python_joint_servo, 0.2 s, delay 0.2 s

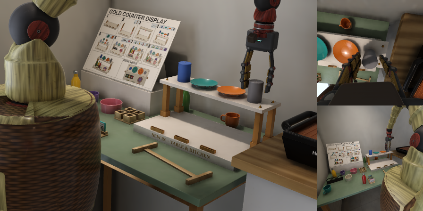R joints 40 37 21 65 0 58 -34, 580 -465 200, -1 0 -100, -10 -99 0, 64. Torso joints 263. Base. Camera -961 -854 635, 85 41 -32, 45 -89 5
arm.servo_j([0.703, 0.637, 0.366, 1.134, -0.003, 1.007, -0.599])
arm.gripper.move(0.064)
torso.move(0.263)
base.move(0.000, 0.000, 0.000)

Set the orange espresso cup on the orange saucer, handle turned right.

arm.servo_j([0.703, 0.631, 0.363, 1.135, -0.003, 1.015, -0.598])
arm.gripper.move(0.066)
